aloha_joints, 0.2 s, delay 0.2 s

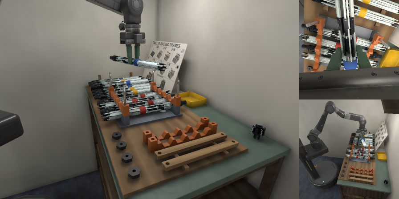R joints 31 47 58 0 75 -98, 558 -375 223, 0 0 -100, 92 -40 0, 31. Torso joints 443. Base. Camera -151 -734 343, 87 34 -37, 37 -93 1
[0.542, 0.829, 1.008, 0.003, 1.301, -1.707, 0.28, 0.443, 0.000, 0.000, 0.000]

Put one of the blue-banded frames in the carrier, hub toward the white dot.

[0.646, 0.819, 1.024, 0.004, 1.296, -1.068, 0.00, 0.443, 0.000, 0.000, 0.000]
